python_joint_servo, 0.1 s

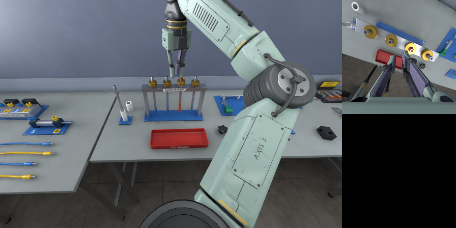R joints 31 113 -67 80 110 -115 -158, 720 113 265, 0 0 -100, 59 -81 0, 15. Torso joints 577. Camera 236 19 510, 70 16 -69, 23 -97 0
arm.servo_j([0.547, 1.966, -1.165, 1.400, 1.927, -2.006, -2.758])
arm.gripper.move(0.015)
torso.move(0.577)

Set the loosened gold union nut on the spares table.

arm.servo_j([0.549, 1.980, -1.185, 1.376, 1.931, -1.997, -2.613])
arm.gripper.move(0.047)
